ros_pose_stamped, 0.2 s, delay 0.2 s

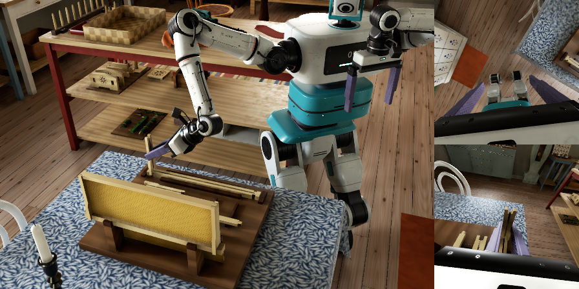R 82 -670 112, -52 -63 -58, -77 64 1, 24. L 303 -36 284, 0 0 -100, 0 -100 0, 128. Base. Camera 1254 -806 909, -80 24 -55, 31 95 -3
right_pose: {position: {x: 0.0825, y: -0.6705, z: 0.1120}, orientation: {x: 0.380, y: -0.803, z: 0.193, w: 0.417}}
right_gripper: {position: 0.0237}
left_pose: {position: {x: 0.3035, y: -0.0358, z: 0.2843}, orientation: {x: -1.000, y: 0.000, z: 0.000, w: 0.000}}
left_gripper: {position: 0.1280}
base: {forward: 0.0000, left: 0.0000, turn_left: 0.000}

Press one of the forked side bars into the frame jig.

right_pose: {position: {x: 0.0824, y: -0.6703, z: 0.1094}, orientation: {x: 0.380, y: -0.803, z: 0.192, w: 0.417}}
right_gripper: {position: 0.0014}
left_pose: {position: {x: 0.3032, y: -0.0355, z: 0.2844}, orientation: {x: -1.000, y: 0.000, z: 0.000, w: 0.000}}
